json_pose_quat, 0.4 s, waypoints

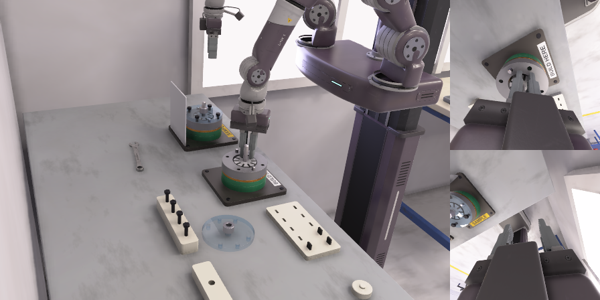R 348 -379 1053, 0 0 -100, -33 -94 0, 56. L 448 120 934, 0 0 -100, -79 61 0, 14. Base. Camera 978 1084 1527, -38 -79 -47, -91 41 6
{"right": {"position": [0.348, -0.379, 1.053], "rotation": [0.001, 0.986, -0.169, 0.000], "gripper": 0.056}, "left": {"position": [0.448, 0.120, 0.934], "rotation": [0.001, -0.440, 0.898, 0.001], "gripper": 0.014}, "base": [0.000, 0.000, 0.000]}

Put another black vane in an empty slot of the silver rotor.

{"left": {"position": [0.446, 0.130, 0.993], "rotation": [0.001, -0.447, 0.894, 0.002]}}
